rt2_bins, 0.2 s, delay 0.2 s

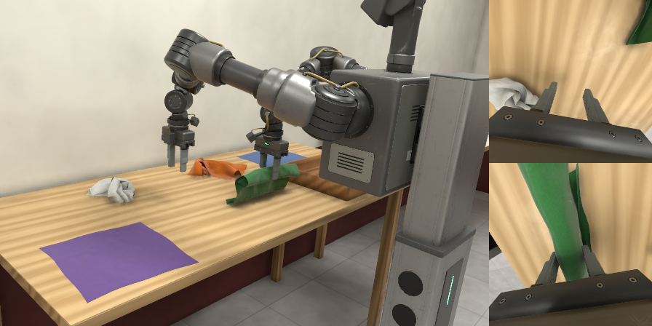R 456 -12 893, 0 1 -100, 100 1 0, 43. L 622 244 921, 0 0 -100, -100 -1 0, 50. Base. Camera -481 1079 1346, 67 -69 -28, -70 -71 7

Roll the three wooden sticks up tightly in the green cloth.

0 112 124 137 128 128 128 163 128 128 128 128 128 128 139 128 128 128
